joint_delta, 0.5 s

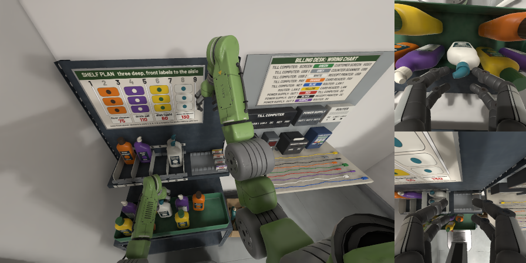R joints -8 41 80 17 117 151 -144, 647 -115 1386, 40 6 -91, 0 -100 -6, 45, tips 18 -30 147, 18 30 146, -18 30 147, -18 -30 147. L joints -4 -3 15 83 146 105 63, 489 172 842, 15 1 -99, -3 100 0, 41, tips 19 29 146, 18 -28 147, -18 -28 147, -18 28 147. Torso joints 837. Base. Camera 119 -9 1692, 75 -8 -65, -11 -99 0

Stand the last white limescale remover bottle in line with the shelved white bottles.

R500500500500500500500499i500500500m500500500r500500500 L508502491493513475505484t500492500i500509500m500509500r500491500 B500500500
